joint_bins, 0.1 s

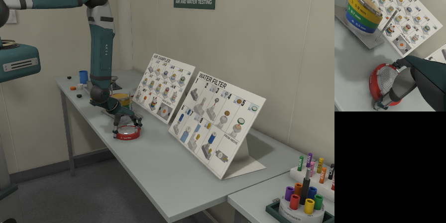R joints 22 77 111 -47 0, 485 -154 868, 3 -2 -100, 93 -36 4, 96, tips 15 -10 123, 22 109 122, 4 109 122. Torso joints 902. Base. Camera -502 -833 1412, 84 41 -36, 44 -90 0

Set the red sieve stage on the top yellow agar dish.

128 126 130 128 128 238 128 128 128 128 128 128 128 128 128 128 128 128 128
